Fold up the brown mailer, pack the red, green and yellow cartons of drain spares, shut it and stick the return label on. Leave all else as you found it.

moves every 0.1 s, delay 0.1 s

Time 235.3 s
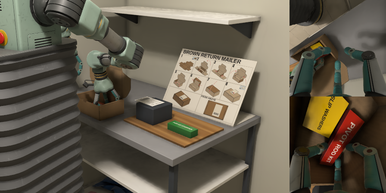C519 R456644634516597516570478568048t500464645i525516643m474516644e485569568 L410612661515599500431510572042t500529647i525485647m475486647e343578630

Rt500490502i516507503m484507503
Rt500496501i508504501m493504501
R500496498i502501500m498501500
R499491498t500499500
R499483497
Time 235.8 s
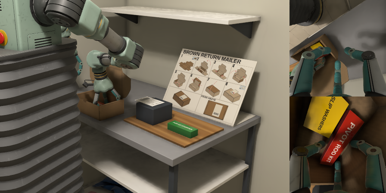C519 R456644634516597516570478568075t500455647i540523647m460523647e485569568 L410612661515599500431510572042t500529647i525485647m475486647e343578630

R498474497
R493468494
R485463490
R480462483
R482461475
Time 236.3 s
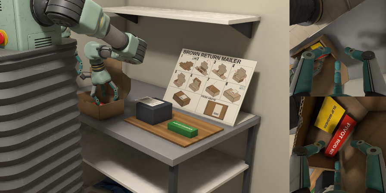C519 R453632632516597516570478568075t500455647i540523647m460523647e488565569 L410612661515599500431510572042t500529647i525485647m475486647e343578630

R488466470
R494472471
R498480477
hold
R500495494
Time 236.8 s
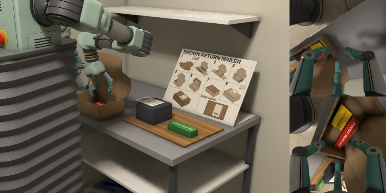C519 R449620622516597516570477568075t500455647i540523647m460523647e494558569 L410612661515599500431510572042t500529647i525485647m475486647e343578630

hold
hold
hold
hold
R505497490t500493500i506504500m494504500
R512495480t500488500i510506500m490506500
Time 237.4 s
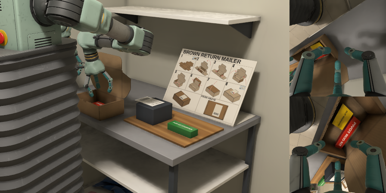C519 R449620621516597516570478568075t500455647i540523647m460523647e494557569 L410612661515599500431510572042t500529647i525485647m475486647e343578630

R522493467
R529492457
R535491449
R539491446
R544492448499500500500
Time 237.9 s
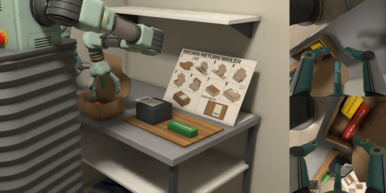C519 R457618608516597516570477568097t500443647i549528647m451528647e506555559 L410612661515599500431510572042t500529647i525485647m475486647e343578630

R549494453e538494441
R554497460498501501500
R559499466
R562501472498501501500
R564502476499501501500
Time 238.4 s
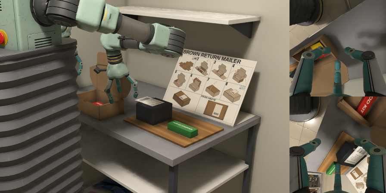C519 R479616590515598515571479568098t500443647i549528647m451529647e522551535 L410612661515599500431510572042t500529647i525485647m475486647e343578630

R565503478499501501500
R565504479499501501500
R565505479499501501500
R564507480499501501500
R563511480499501501500
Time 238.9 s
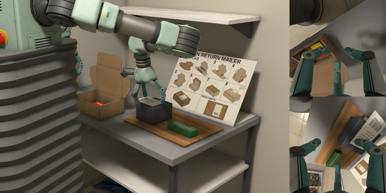C519 R506618581513598513572482567098t500443647i549528647m451529647e529547511 L410612660515599500431510572042t500529647i525485647m475486647e343578630

R562515480
R558518481499500501500
R553519483
R542517486
R531513489
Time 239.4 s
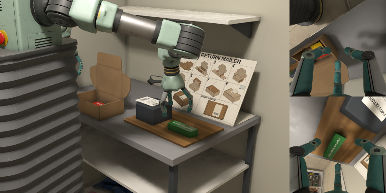C519 R532625573511599511573484567098t500443647i549528647m451529647e530545499 L410612660515599500431510572042t500529647i525485647m475486647e343578630

R518506494
R508502497
hold
hold
hold
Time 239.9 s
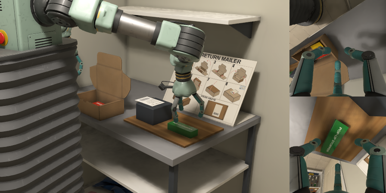C519 R541629570511599511573484567098t500443647i549528647m451529647e529545498 L410612660515599500431510572042t500529647i525485647m475486647e343578630

hold
hold
R497498500
hold
R497498500
R498498500
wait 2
R497507501
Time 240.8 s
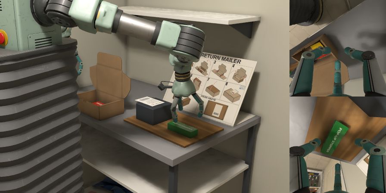C519 R540628570512599511573484567098t500443647i549528647m451529647e529545498 L410612660515599500431510572042t500529647i525485647m475486647e343578630

R496516502
R496523501
R498525500
R499523500
R499520499
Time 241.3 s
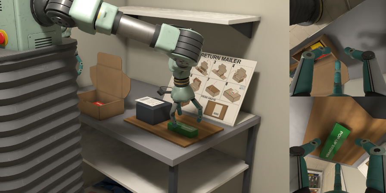C519 R540635571511599511573484567098t500443647i549528647m451529647e528549500 L410612660515599500431510572042t500529647i525485647m475486647e343578630

R498516500
R498514499
R499509500
hold
hold
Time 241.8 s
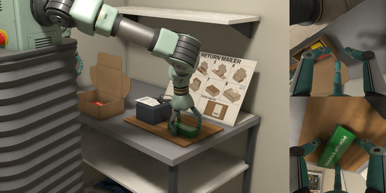C519 R540643571511599511573484567098t500443647i549528647m451529647e527553501 L410612660515599500431510572042t500529647i525485647m475486647e343578630

hold
hold
Rt500510500i493496500m507496500
Rt500513500i490494500m510494500
Ri490494500m510494500
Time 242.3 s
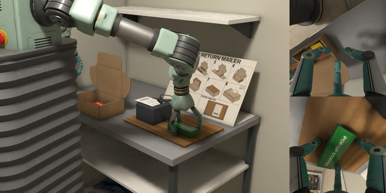C519 R540643571511599510573485567096t500443647i548528647m452528647e527553502 L410612660515599500431510572042t500529647i525485647m475486647e343578630

Ri490494500m510494500
Rt500511500i489494500m510494500
Rt500511500i489494500m511494500
Rt500512500i495497500m506497500
Rt500512500i495497500m505497500
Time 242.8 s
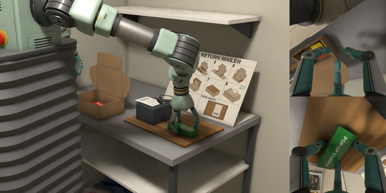C519 R540643571511599510573485567063t500457647i533519647m467519647e527553502 L410612660515599500431510572042t500529647i525485647m475486647e343578630

Rt500503499i496497499m504497499
Rt500509497i488493496m511493496
Rt500514495i481488492m518489492
Rt500517495i482488492m518489492
Rt500518496i485489494m515489494
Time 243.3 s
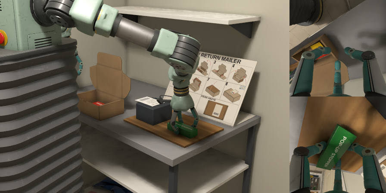C519 R540643571511599510573485567049t500459646i523516645m476516645e527553502 L410612660515599500431510572042t500529647i525485647m475486647e343578630

Ri491490496m509490496
Ri494491497m505491498
Ri496491497m504490497
hold
hold
R499490499i497490497m503489497
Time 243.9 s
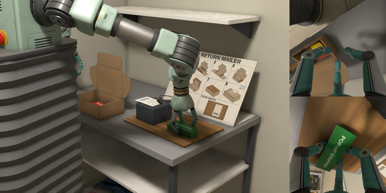C519 R540643571511599511573485567039t500459646i515514643m485515643e527553502 L410612660515599500431510572042t500529647i525485647m475486647e343578630

R498480500
R496469501
R492462501
R486455503t500519495i498489497m503488497
R478451505
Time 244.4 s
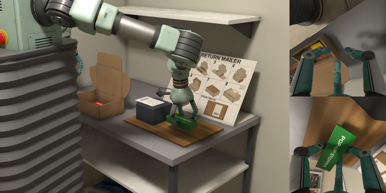C519 R538634571512599511573484567039t500459647i515514643m485514643e528549500 L410612660515599500431510572042t500529647i525485647m475486647e343578630

R469455509
R460465511
R449479514
R441489516i498488497m502487497
R436495517499499500500
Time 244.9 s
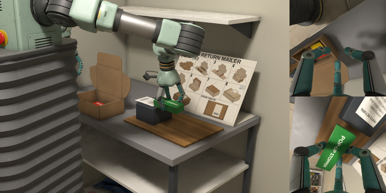C519 R523619576512599511573484567038t500459647i515514643m485514643e530544501 L410612660515599500431510572042t500529647i525485647m475486647e343578630

R435498518
R434498518i499488498
R434498518
R434498518500499501500
R435499520
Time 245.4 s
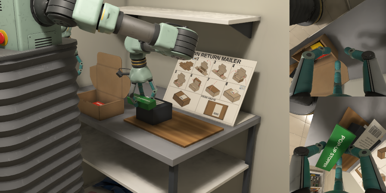C519 R496619583512599511572484568038t500459647i515513643m484513643e527549517 L410612661515599500431510572042t500529647i525485647m475486647e343578630

R438499525i500488497m501487497
R441501531
R447502540
R453503547
R461503553500499500500
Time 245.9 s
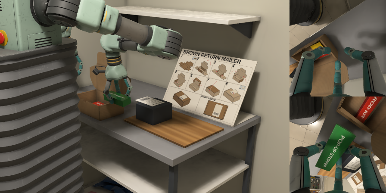C519 R471619596511599510572485568038t500458647i515513643m484513643e518554541 L410612661515599500431510572042t500529647i525485647m475486647e343578630

R467504557
R472504559i501489498m500487497
R474504560
R477504558
R479504553
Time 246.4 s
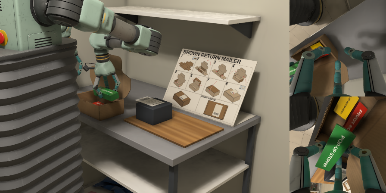C519 R458622621511599510571485569038t500458647i515513643m484513643e502556563 L410612661515599500431510572042t500529647i525485647m475486647e343578630

R483503543
R487502531i502488498m499487497
R493500517
R497499507
hold
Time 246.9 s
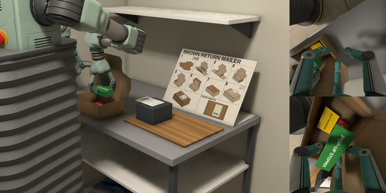C519 R451624637511599510571485569039t500458647i516512643m484513643e487557574 L410612661515599500431510572042t500529647i525485647m475486647e343578630

hold
hold
hold
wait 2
R502499497
hold
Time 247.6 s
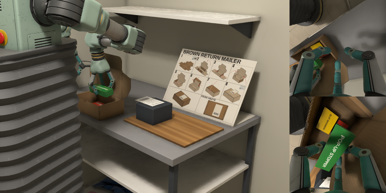C519 R451624637511599510571485569039t500458647i516512643m484513643e487557575 L410612661515599500431510572042t500529647i525485647m475486647e343578630

hold
hold
hold
R501506500
R502515501
R502524501
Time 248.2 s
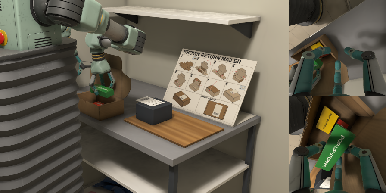C519 R452625637511599510571485569039t500458647i516512643m484513643e487557574 L410612661515599500431510572042t500529647i525485647m475486647e343578630

R502527501
R501525499
R501519499
R500514498
R500511498
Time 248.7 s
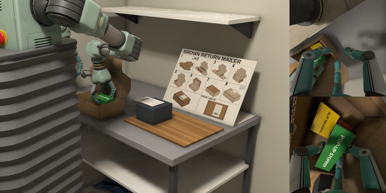C519 R452635637511599510571485569039t500458647i516512643m484513643e484563573 L410612661515599500431510572042t500529647i525485647m475486647e343578630

R500510498
R500509499
R500505499
hold
hold
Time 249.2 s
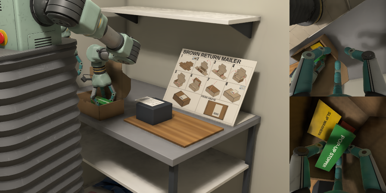C519 R452640637511599510571485569039t500458647i516512643m484513643e482566573 L410612661515599500431510572042t500529647i525485647m475486647e343578630

hold
Rt500511498i500496500m501496500
Rt500500499i499500500m501500500
Rt500498500i501501500m499501500
Rt500497500i503500500m497500500
Rt500497500i504501500m495501500
Rt500493500i514506502m486506502
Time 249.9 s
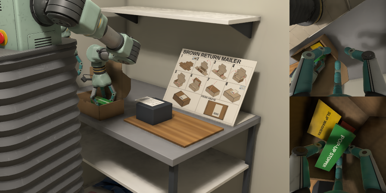C519 R452640637511599510571485569042t500455647i516514643m484514643e482566573 L410612661515599500431510572042t500529647i525485647m475486647e343578630

Rt500487500i526512503m474512503
Rt500491500m478510503
Rt500497500i516507501
Rt500504500m494502500
Rt500506500
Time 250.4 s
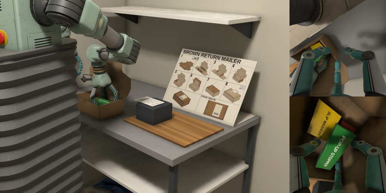C519 R452640637511599510571485569085t500444647i541525647m459525647e482566572 L410612661515599500431510572042t500529647i525485647m475486647e343578630

hold
R500497498m499500500
Ri501500500
hold
hold
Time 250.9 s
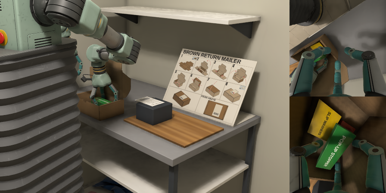C519 R452640637511599510571485569084t500449647i543525646m457525646e482566572 L410612661515599500431510572042t500529647i525485647m475486647e343578630

R500497499
hold
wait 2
R500491499
R500482498
R498473497
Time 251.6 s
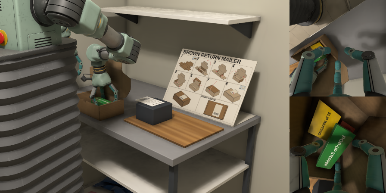C519 R452639637511599510571485569084t500449647i544525646m457525646e482565573 L410612661515599500431510572042t500529647i525485647m475486647e343578630

R495468493
R489466488
R485468482
R486473474
R490478470
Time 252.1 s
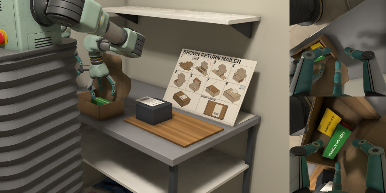C519 R449627635511599511571485569084t500449647i544525646m457525646e487559574 L410612661515599500431510572042t500529647i525485647m475486647e343578630

R495483470
R499488475
R500493483
hold
hold
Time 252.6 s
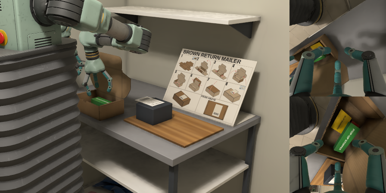C519 R447620624511599511571484569084t500449647i544525646m457525646e493555571 L410612661515599500431510572042t500529647i525485647m475486647e343578630

hold
R502496497500496499500t500504500i496498500m504498500 L501495499500505500500
R505493495501491498500t500512500i489494500m510494500 L502492500501510499500
R509490492501483497500t500512500m510494500 L504488501501517498500
R513487490501477497500t500512500i490494500m510494500e515499488 L506485501502523497500
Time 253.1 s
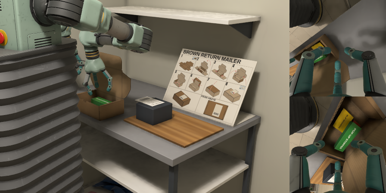C519 R448619623512599512567484573071t500456647i538522647m462522647e494555571 L410611661515599499436510576042t500529647i525485647m475486647e343577630

R516484488501469496500t500513500i490494500m510494500 L508480502502531496500
R519482486501463495500t500503499i497498499m503498499 L510476504503538496500e511485511
R521480484502456494500t500511497i487492496m513493496 L512473505503544495500e514481514
R522478483502452493500t500503500i496498500m504498500 L514472506503548495500e516476516
R523478482502450493500 L520475508503550494500e524475515
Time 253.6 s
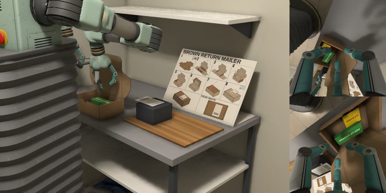C519 R455612618510598520522479595042t500471645i525514645m475514645e502553564 L414602663519598494482510598042t500529647i525485647m475486647e346573634

R523478482502449492500t500502500i497499500m503498500 L526479511503551494500e532474514
R524478482502449492500t500512496i486492495m514492495 L531484513503548494500e542478509
R524478482502448492500t500499500i501500501m499500501 L533489514503543495500e546478507
R524477482502448493500 L531493512503536496500e545481503
R524477484502448493500m492505503 L527494510503530496500e542484500
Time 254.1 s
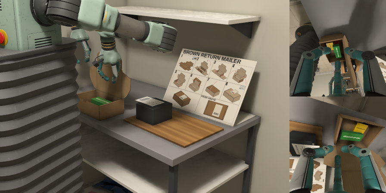C519 R465603611503596528449478583028t500476645i519511645m481511645e514550550 L426595668519597483550506587042t500529647i525485647m475486647e358563639

R523479489502448492500 L520496507502523497500
R521482497502448492500 L514496505502516498500
R518487507502448492500 L507498503501509499500
R515491515502448492500
R513494520502448492500
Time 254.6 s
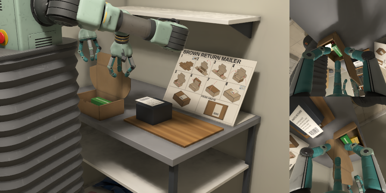C519 R474596610492595528404484524041t500471646i525514647m475514647e522547538 L433594671517597480572502570042t500529647i525485647m475486647e371557639

R511495522502449493500e493506512
R510496521502452493500
R509497519502455494500
R508497517502461494500
R506497514502468495500
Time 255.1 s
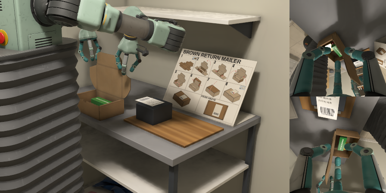C519 R479595618483596521411494455041t500471646i525514647m475514647e520548543 L433595671517597480572502569042t500529647i525485647m475486647e371557639

R505497510502476496500
R503497507502483497500
R501498504501490498500
R500498501
R499498500500499500500
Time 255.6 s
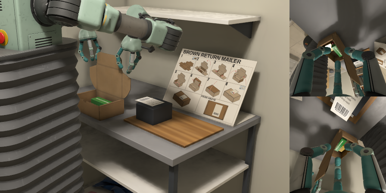C519 R481594622481597518428499431041t500471646i525514647m475514647e518548547 L433595671517597480572502569042t500529647i525485647m475486647e371557639

hold
hold
R499499499
hold
hold
R498499499
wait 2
R499508499t500504500i495497500m504497500 L499507498t500495500i496503500m504502500
R499517499 L499516498
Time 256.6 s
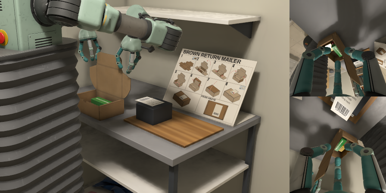C519 R480594623481597518428499431041t500471646i525514647m475514647e517548547 L433595671517597480572502569042t500528647i525485647m475486647e371557639

R499525498t500504500i495497500m504497500 L499524498t500495500i496503500m504502500
R499526499t500504500i495497500m505498500 L499526499t500495500i496502500m504503500
R499523499t500504500i495497500m505498500 L499523499t500495500i496502500m504503500
R499517499500500501500t500504500i495497500m505498500 L499516498500500500500t500495500i496502500m504503500
R499509499t500504500i495497500m505497500 L499509498t500495500i496502500m504502500
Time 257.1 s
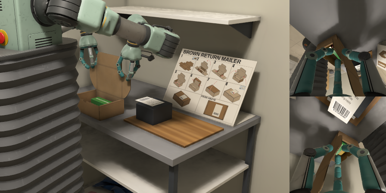C519 R480605623481597518428498431026t500478646i517510647m482511647e516554546 L433605671517597480572502569026t500520647i519489647m481489647e372562636

R499504499t500504500i495497500m504497500 Lt500495500i496502500m505502500
R499501499t500504500i495497500m504497500 L499501499t500495500i496503500m505502500
R500501499t500504500i495497499m505497499 L499500499t500495500i496503500m505502500
Rt500504500i495497499m505497499 L499500499t500495500i495503500m505503500
R500501499t500504500i495497500m505497500 L498500498t500495500i495502500m504503500
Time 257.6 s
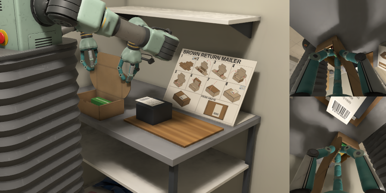C519 R480607622480596517428498431011t500484646i510506647m488507646e515556546 L433607671516597480572502569013t500513647i513493647m487492647e373564636

Rt500504500i496498500 L499500498t500495500i495503500m505503500
R499501499t500504500i495497500m504498500 L499500498t500500499i495503500m505503500
Rt500505500i499499499m505497500 L499501498t500500499i495504499m500501499
R499501499t500502499i496497498m504498498 L499501498i494504499
R499501499t500508495i489493492m510494493 L499501499t500492497i493505496m507505496
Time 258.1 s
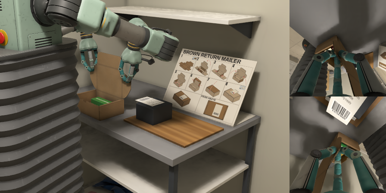C519 R480607622480596518428498431003t500488647i507504647m493504648e515556546 L433608671517597480572502569005t500511647i508495648m491494647e373564635

R499502499t500513492i482489487m516490487 L499501499t500486494i488508492m515509492
Rt500514492i481489486m518489486 Lt500482491i484511487m520512487
Lm518512488
Rm517490488 Li484512487m516512488
Lt500485491
Li485512488
hold
R498500498500503499500 L498500498500498500500
R497501497499507499500 L497500496500493501500
